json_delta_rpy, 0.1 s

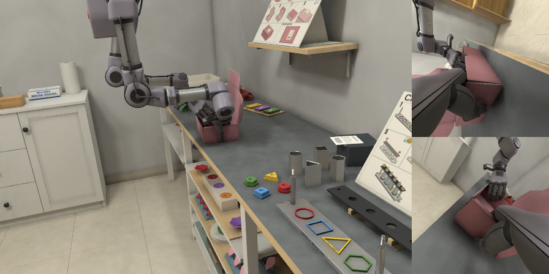R 360 -119 818, 14 12 -98, -1 99 12, 4, tips 16 47 120, 22 67 125, 5 66 125, -12 66 122, -32 66 109. L 357 118 829, 62 -8 -78, 3 100 -7, 5, tips 15 -38 124, 21 -57 125, 5 -59 126, -12 -61 121, -32 -65 109. Base. Camera 49 -1466 1318, 17 93 -33, 98 -21 -8

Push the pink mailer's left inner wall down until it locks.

{"right": {"position": {"x": 0.3, "y": -1.9, "z": -0.3}, "rotation": {"roll": -0.2, "pitch": -0.2, "yaw": 0.5}, "grip": 0.00}, "left": {"position": {"x": -3.8, "y": -2.2, "z": 0.2}, "rotation": {"roll": 0.0, "pitch": 0.0, "yaw": 0.6}, "grip": 0.00}}
